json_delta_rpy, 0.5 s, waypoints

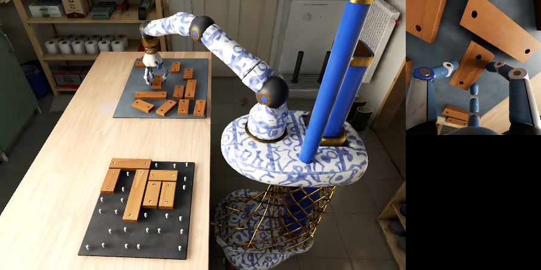R 546 -389 53, 0 0 -100, 100 0 0, 56, tips 0 -39 147, 28 19 146, -28 18 146. Base. Camera 271 837 822, 3 -73 -68, -100 -2 -1

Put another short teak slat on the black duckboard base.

{"arm": {"position": {"x": 6.4, "y": 107.5, "z": 12.6}, "rotation": {"roll": 0.1, "pitch": 0.1, "yaw": 0.0}, "grip": 0.29, "thumb": {"thumb_x": 0.0, "thumb_y": 6.9, "thumb_z": -1.2}, "index": {"index_x": 1.6, "index_y": -4.8, "index_z": -0.1}, "middle": {"middle_x": -0.5, "middle_y": -4.6, "middle_z": -0.5}}, "base": {"forward": 0.0, "left": 0.1, "turn_left": 0.0}}
